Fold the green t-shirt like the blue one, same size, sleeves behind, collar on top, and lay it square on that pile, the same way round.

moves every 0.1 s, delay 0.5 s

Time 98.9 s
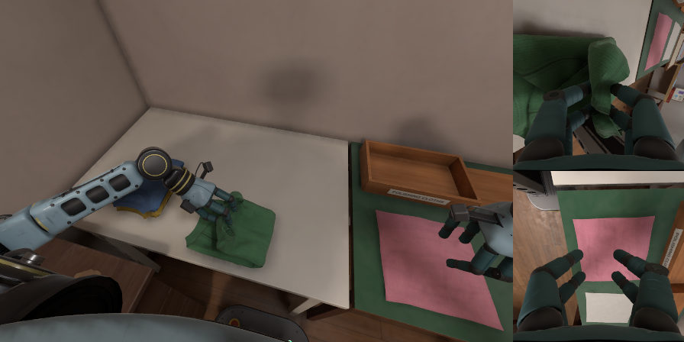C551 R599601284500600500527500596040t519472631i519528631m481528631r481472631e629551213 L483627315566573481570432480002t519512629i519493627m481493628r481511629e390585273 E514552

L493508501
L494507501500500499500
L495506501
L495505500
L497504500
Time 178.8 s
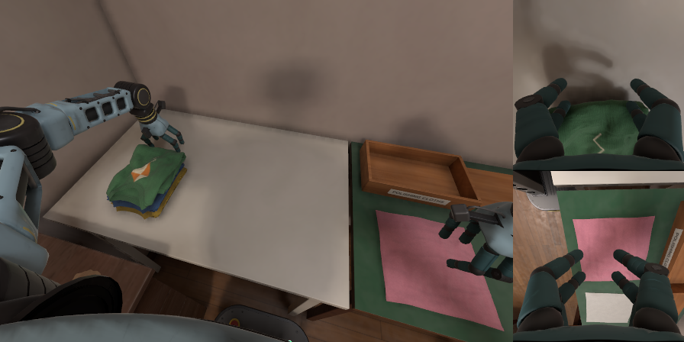C552 R599601284500600500527500596040t519472631i519528631m481528631r481472631e629551213 L420634390504598517598500479086t519551631i519449631m481449631r481551631e406558307 E514552

L499499495
L499499495
hold
hold
hold
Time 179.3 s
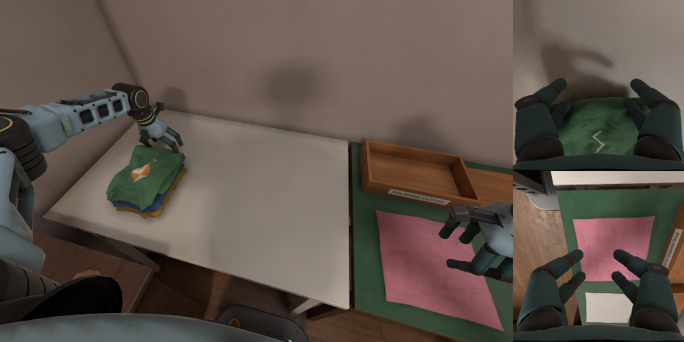C552 R599601284500600500527500596040t519472631i519528631m481528631r481472631e629551213 L419634388504598517598500479086t519551631i519449631m481449631r481551631e404557306 E514552

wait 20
L500499501
L501499502500501500500
L501498504
L501498504
L501496505
L502495505
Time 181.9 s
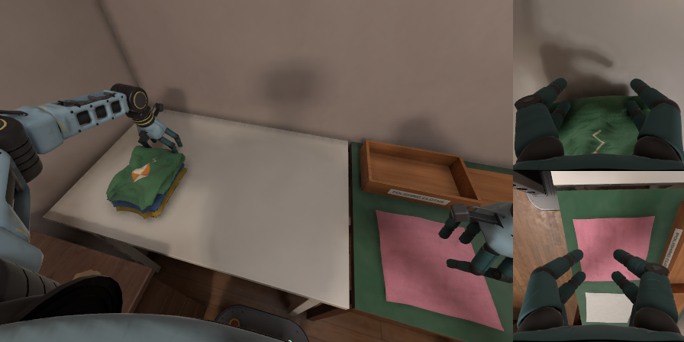C552 R599601284500600500527500596040t519472631i519528631m481528631r481472631e629551213 L419634387504598517598500479086t519551631i519449631m481449631r481551631e403557305 E514552

L501494505
L501493505t500505500i500494500m500495500r500505500
L501491504t500514500i500485500m500485500r500515500
L501488504
L502484503t500509500
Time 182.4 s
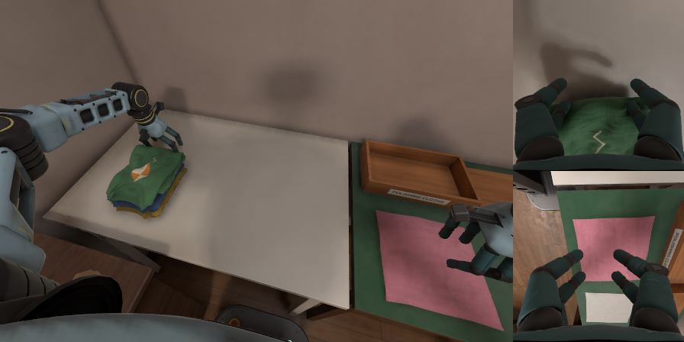C552 R599601284500600500527500596040t519472631i519528631m481528631r481472631e629551213 L420633389504599517597500478086t519551631i519449631m481449631r481551631e405557307 E514552

L501480503
L501476502
L500474501
L500471499
L500469496499500500500
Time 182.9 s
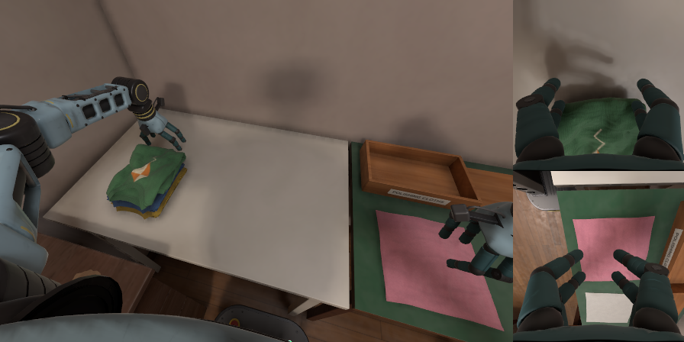C552 R599601284500600500527500596040t519472631i519528631m481528631r481472631e629551213 L420630391504598517597500478112t519564631i519436631m481436631r481564631e407557308 E514552

L499467493
L499466490498500500500e494486495
L498467489497500500500e495485495
L498469487
L498471486497500501500
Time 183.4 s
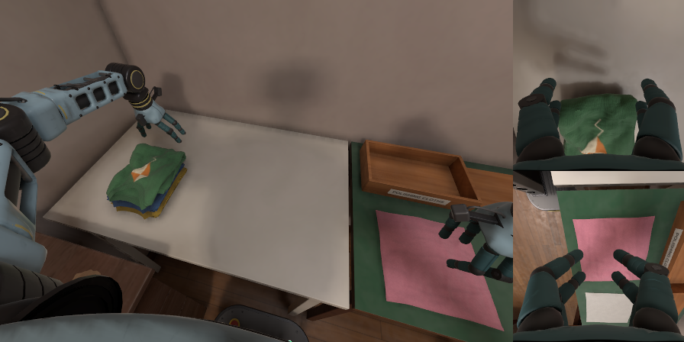C552 R599601284500600500527500596040t519472631i519528631m481528631r481472631e629551213 L420620392504598517597500478112t519566631i519434631m481434631r481566631e405553307 E514552

L498473484497500501500
L497475483496500501500
L496477482
L497480482496500501500
L497482482
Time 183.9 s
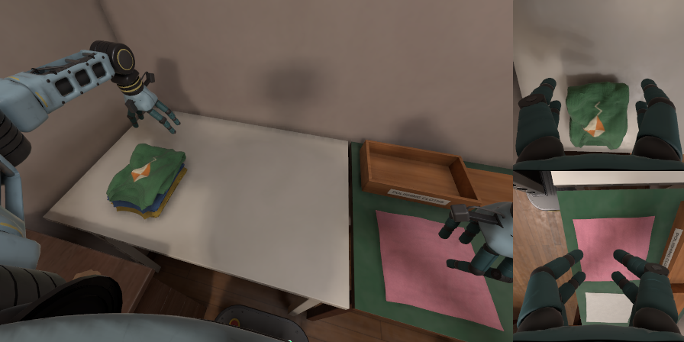C552 R599601284500600500527500596040t519472631i519528631m481528631r481472631e629551213 L420607388504599514597500478112t519566631i519434631m481434631r481566631e402548305 E514552

L497485483497500501500
L497487484497500500500
L498491488
hold
hold
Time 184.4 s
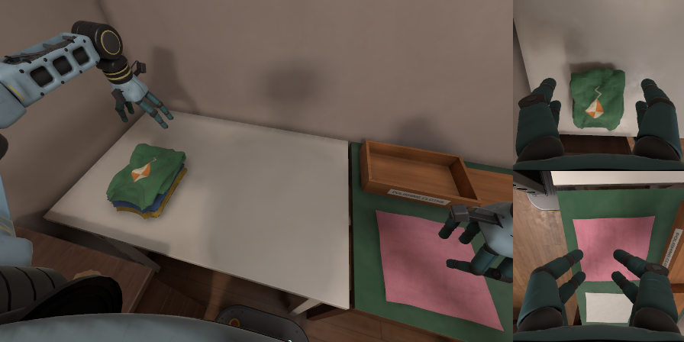C552 R599601284500600500527500596040t519472631i519528631m481528631r481472631e629551213 L419598381502599510597500478112t519566631i519434631m481434631r481566631e398545301 E514552

hold
hold
L500502499496505501500
L500504499492510502500
L500506499492514501500
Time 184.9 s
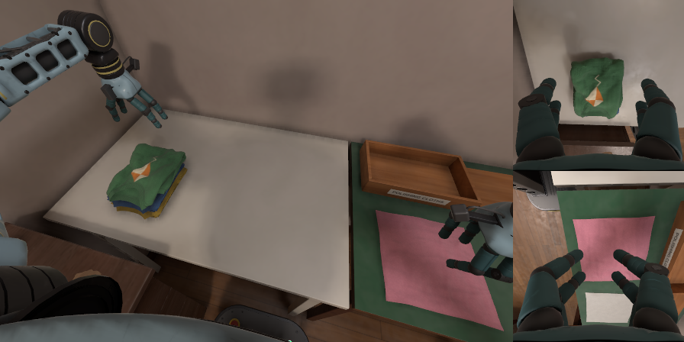C552 R599601284500600500527500596040t519472631i519528631m481528631r481472631e629551213 L418594377502600507597499478112t519566631i519434631m481434631r481566631e396545299 E514552

L500507500495516500500
L500508499498517499500
L499508498499518499500
L499509498499519499500
L499509499499519498500
L500510499499520498500
